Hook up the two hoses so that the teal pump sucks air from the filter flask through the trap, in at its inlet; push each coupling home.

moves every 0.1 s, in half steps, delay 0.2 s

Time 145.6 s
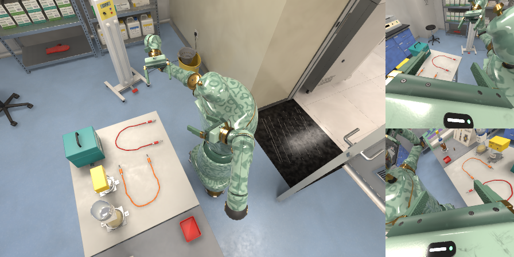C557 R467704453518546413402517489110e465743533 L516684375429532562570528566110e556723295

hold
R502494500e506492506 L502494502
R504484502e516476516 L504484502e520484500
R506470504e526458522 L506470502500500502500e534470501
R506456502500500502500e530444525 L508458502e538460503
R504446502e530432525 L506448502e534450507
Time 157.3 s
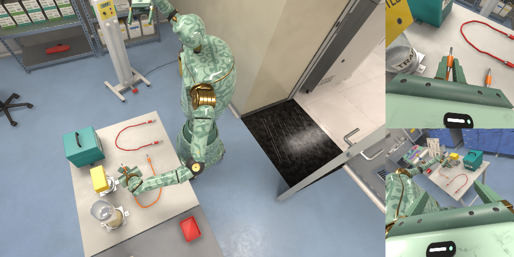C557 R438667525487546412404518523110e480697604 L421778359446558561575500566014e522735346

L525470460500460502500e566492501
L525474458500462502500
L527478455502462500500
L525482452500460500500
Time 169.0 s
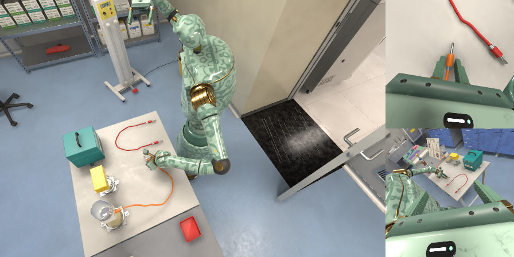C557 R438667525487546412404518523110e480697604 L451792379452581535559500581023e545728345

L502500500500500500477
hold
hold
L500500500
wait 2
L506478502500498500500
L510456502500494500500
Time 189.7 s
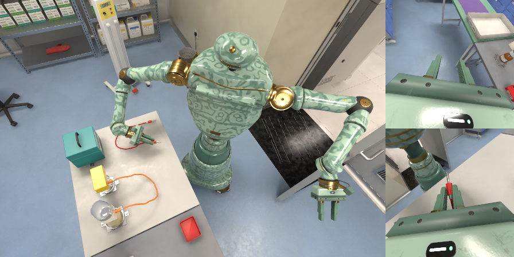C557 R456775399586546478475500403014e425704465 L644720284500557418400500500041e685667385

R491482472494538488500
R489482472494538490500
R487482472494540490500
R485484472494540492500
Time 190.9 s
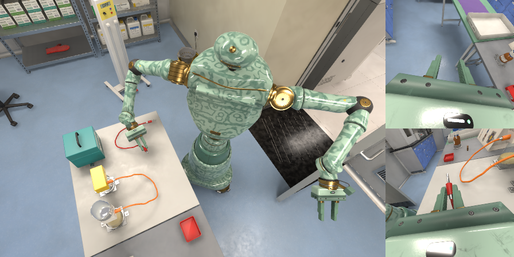C557 R447766382547528416413500451014e437707485 L644720284500557418400500500041e685667385

R479494474502540500500
R478494476502540500500
R478494476504540502500
R478494478506540502500
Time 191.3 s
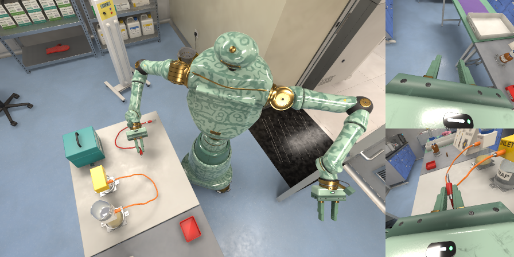C557 R441764376517529406402500482014e444713490 L644720284500557418400500500041e685667385

R478496478506540500500
R478498480508540498500
R476498480508540498500
R476498482510538498500
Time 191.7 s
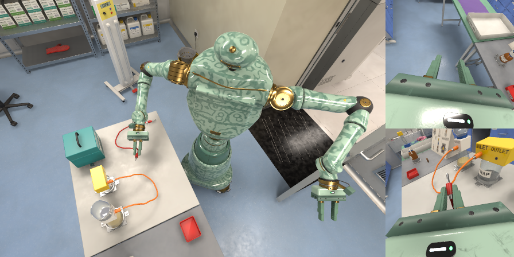C557 R437763372493532406400500508014e449719490 L644720284500557418400500500041e685667385

R476498482512538498500e516542474
R478500484512538498500
R478500484512538496500
R478500484512538494500
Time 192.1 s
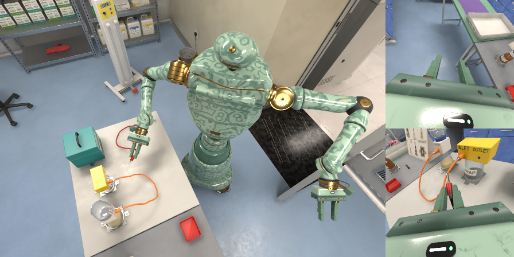C557 R432763368468539414406500535014e453727485 L644720284500557418400500500041e685667385

R476502486514538492500
R478502488514538492500
R478500488512536492500
R480502488512536490500
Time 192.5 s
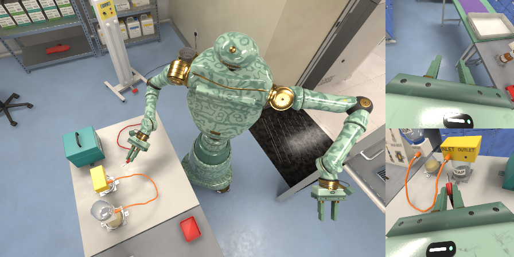C557 R427763364448548430420500560014e458738474 L644720284500557418400500500041e685667385

R478502488512538488500e550550419
R480502490510538488500e554546413
R480502490510536488500
R478504490508534488500
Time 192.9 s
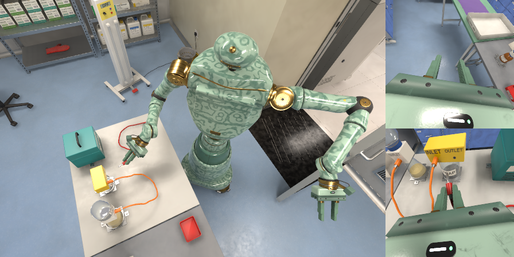C557 R422764361435559452441500581014e467749457 L644720284500557418400500500041e685667385

R476504486506530488500
R472504483504518492500
R470502483502508498500
R480502490
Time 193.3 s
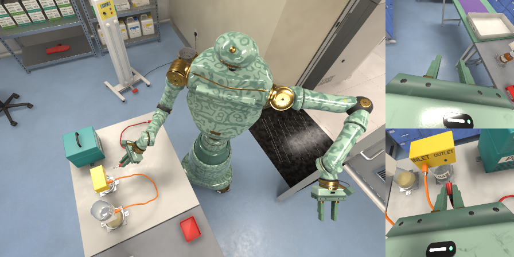C557 R418765359432566468458501591014e472752442 L644720284500557418400500500041e685667385

R492500496500500500500
hold
hold
R490496496
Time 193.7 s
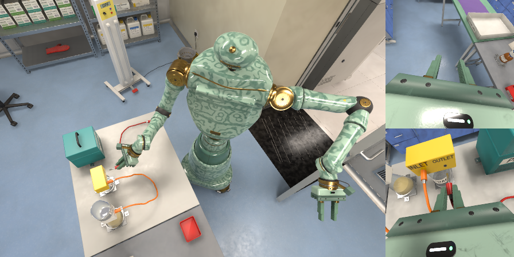C557 R414765357432567469459500591014e470751439 L644720284500557418400500500041e685667385

R480494492500500498500
R478496490
R482500492
R484498494
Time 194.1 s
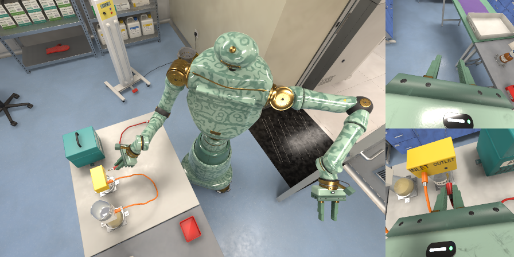C557 R412764355433567469459500591014e468751437 L644720284500557418400500500041e685667385

R486498494
R486500496
R488500496
hold
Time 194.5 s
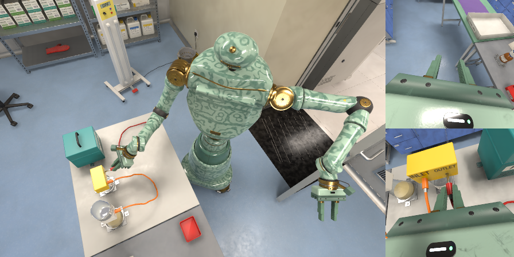C557 R408765354433567469459500591014e466750436 L644720284500557418400500500041e685667385

R498498500
hold
hold
hold
hold
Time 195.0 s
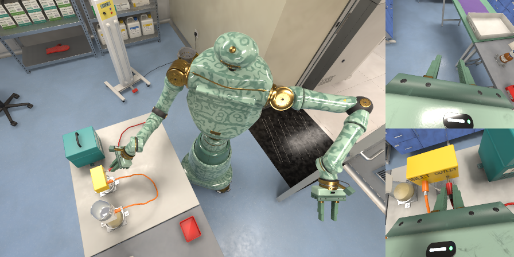C557 R407765353433567469459500591014e465749436 L644720284500557418400500500041e685667385

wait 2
R494498498
R486498496
R482498494
R478498492
R480500492
R480498494
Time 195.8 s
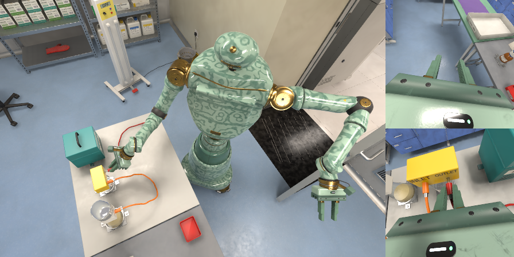C557 R405765352433568469459500591014e464749434 L644720284500557418400500500041e685667385

R476498492
R474500490
R476498492
R482498494
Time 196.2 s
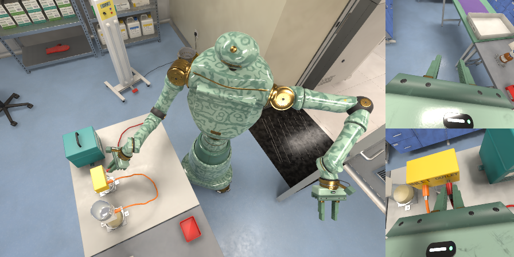C557 R403765351434569470459500591014e462748433 L644720284500557418400500500041e685667385

hold
hold
hold
R494498500
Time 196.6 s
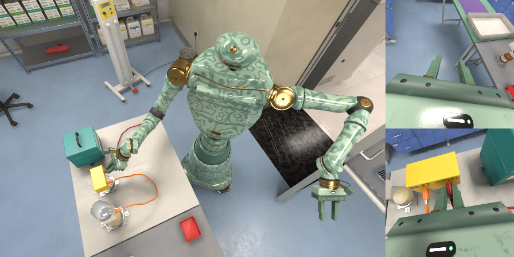C557 R403765351434568470459500591014e462748433 L644720284500557418400500500041e685667385

R502498502
R504498504
hold
hold
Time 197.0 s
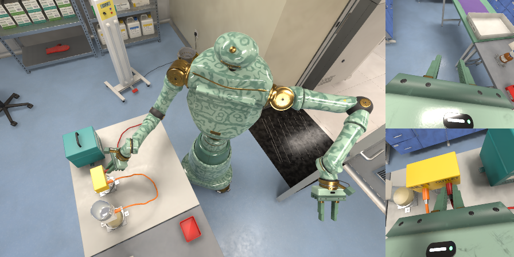C557 R403765351433567469459500591014e462748434 L643720284500557418400500500041e685667385

hold
R502498504500500500526
hold
hold
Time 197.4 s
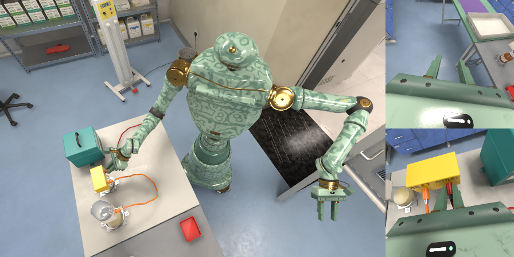C557 R403765351433567469459501591014e462748434 L644720284500557418400500500041e685667385

R502500500
hold
hold
hold
